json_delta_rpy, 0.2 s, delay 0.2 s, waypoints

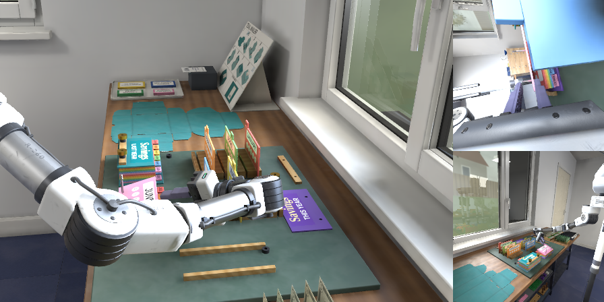R 602 97 88, -82 50 -29, 33 0 -94, 25. Base. Camera 540 -859 627, 17 90 -40, 98 -18 2

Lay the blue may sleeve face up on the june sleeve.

{"arm": {"position": {"x": 11.8, "y": 3.9, "z": 20.4}, "rotation": {"roll": 0.2, "pitch": -8.5, "yaw": 0.0}, "grip": 0.20}, "base": {"forward": -0.2, "left": -0.1, "turn_left": 0.0}}
